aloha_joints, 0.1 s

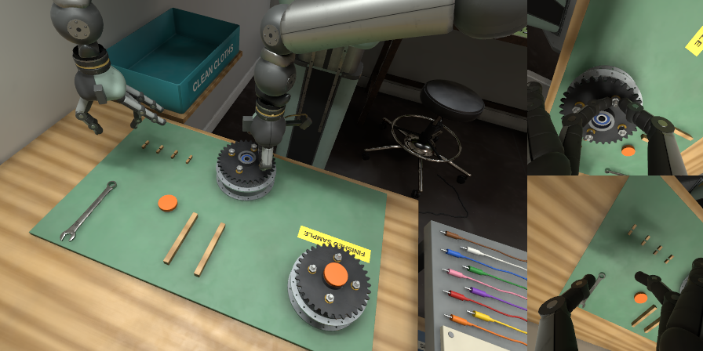R joints 115 64 -127 110 -74 6 3, 466 -391 145, -1 0 -100, -64 77 0, 58, tips 0 -39 145, 23 103 129, 0 37 146, -23 101 131. L joints 101 -1 -113 107 -64 4 43, 386 -53 100, 0 0 -100, 90 44 0, 8, tips 0 14 144, 23 -100 132, 0 -12 146, -23 -100 132. Torso joints 762. Base. Camera 869 65 626, -64 -15 -76, -34 94 10
[1.762, -0.011, -1.979, 1.875, -1.125, 0.064, 0.743, 0.07, 0.000, 0.014, 0.144, 0.023, -0.100, 0.132, 0.000, -0.012, 0.146, -0.023, -0.100, 0.132, 2.011, 1.121, -2.213, 1.916, -1.285, 0.097, 0.051, 0.46, 0.000, -0.039, 0.145, 0.023, 0.103, 0.129, 0.000, 0.037, 0.146, -0.023, 0.101, 0.131, 0.762, 0.000, 0.000, 0.000]

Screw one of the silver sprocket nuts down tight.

[1.762, -0.012, -1.982, 1.875, -1.122, 0.065, 0.728, 0.00, 0.000, 0.009, 0.143, 0.023, -0.097, 0.135, 0.000, -0.005, 0.143, -0.023, -0.097, 0.134, 2.011, 1.121, -2.213, 1.916, -1.285, 0.097, 0.051, 0.46, 0.000, -0.038, 0.145, 0.023, 0.103, 0.129, 0.000, 0.037, 0.146, -0.023, 0.103, 0.129, 0.762, 0.000, 0.000, 0.000]
